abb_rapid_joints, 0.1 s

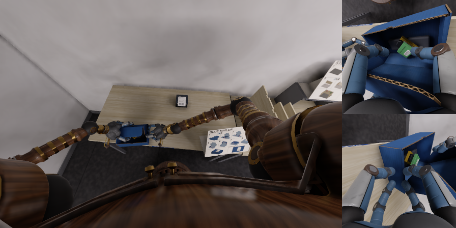R joints 38 57 -137 101 -8 -17 103, 457 119 82, 20 75 -63, 79 26 56, 34, tips 0 -28 179, 28 0 179, -2 26 178, -27 0 179. L joints 87 70 -130 115 70 -41 -34, 475 292 144, 18 -46 -87, -36 79 -49, 105, tips 0 53 177, 49 1 176, -12 -71 179, -64 -7 178. Torso joints 563. Base. Camera 99 -7 1010, 49 -7 -87, -15 -99 0
T_ROB_R: MoveAbsJ [38.2,56.7,-136.5,101.4,-7.9,-17.0,102.5], vmax, fine, tool0;
T_ROB_R: g_MoveTo 34.2;
T_ROB_R: Set_thumb [0.0,-27.7,179.3];
T_ROB_R: Set_index [28.0,0.2,178.9];
T_ROB_R: Set_middle [-1.8,26.0,177.9];
T_ROB_R: Set_ring [-27.2,0.5,178.7];
T_ROB_L: MoveAbsJ [87.1,69.7,-129.9,114.8,69.9,-40.7,-33.6], vmax, fine, tool0;
T_ROB_L: g_MoveTo 105.0;
T_ROB_L: Set_thumb [0.0,53.3,177.5];
T_ROB_L: Set_index [48.6,1.2,176.5];
T_ROB_L: Set_middle [-11.8,-71.3,178.8];
T_ROB_L: Set_ring [-63.9,-7.5,178.2];
Set_torso [562.8];
Set_base [0.0,0.0,0.0];

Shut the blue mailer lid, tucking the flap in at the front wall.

T_ROB_R: MoveAbsJ [38.1,57.0,-136.4,101.1,-7.6,-16.5,102.5], vmax, fine, tool0;
T_ROB_R: g_MoveTo 35.3;
T_ROB_R: Set_index [26.4,-0.1,179.1];
T_ROB_R: Set_middle [1.8,27.5,179.2];
T_ROB_R: Set_ring [-27.1,1.1,178.6];
T_ROB_L: MoveAbsJ [81.3,70.5,-128.2,111.6,73.9,-43.6,-37.0], vmax, fine, tool0;
T_ROB_L: g_MoveTo 93.0;
T_ROB_L: Set_thumb [0.0,56.3,178.5];
T_ROB_L: Set_index [54.6,-0.8,178.5];
T_ROB_L: Set_middle [-1.8,-55.3,177.8];
T_ROB_L: Set_ring [-60.9,0.5,178.2];
Set_base [0.1,-0.1,0.0];
